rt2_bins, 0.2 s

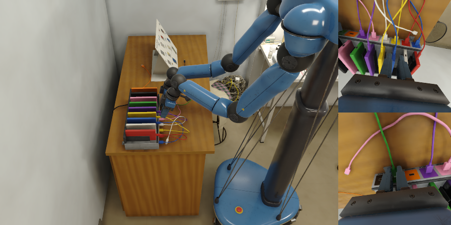R 612 -203 789, 25 5 -97, -18 98 0, 15. L 570 12 903, 35 6 -94, -17 99 0, 18. Base. Camera 342 1067 1915, 13 -72 -68, -99 -17 -1

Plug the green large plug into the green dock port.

0 132 129 128 128 126 128 254 128 128 128 128 128 128 207 128 128 128
